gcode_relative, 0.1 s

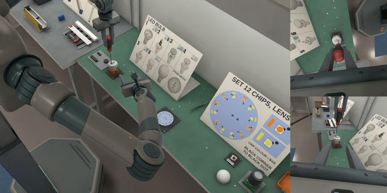R 494 -178 229, 31 86 -41, 94 -34 0, 52. L 562 55 243, -1 1 -100, -99 11 1, 29. Base. Camera -62 -924 1277, 41 45 -79, 74 -67 0

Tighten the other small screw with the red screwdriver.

T2 G91 G1 X0.6 Y0.0 Z0.5 A0.0 B0.0 C0.0 S0.0
